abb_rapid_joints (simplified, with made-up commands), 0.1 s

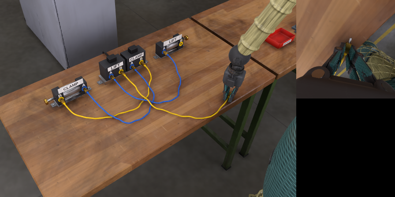R joints 163 9 -8 143 -19 -20 97, 449 -295 27, -1 0 -100, -100 0 1, 14. Torso joints 509. Camera 274 787 1069, 33 -61 -72, -87 -49 1
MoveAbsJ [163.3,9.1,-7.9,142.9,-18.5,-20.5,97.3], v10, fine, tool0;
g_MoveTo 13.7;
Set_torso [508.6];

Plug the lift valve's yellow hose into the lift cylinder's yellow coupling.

MoveAbsJ [165.5,11.8,-7.7,140.5,-22.5,-25.3,95.1], v150, fine, tool0;
g_MoveTo 0.0;
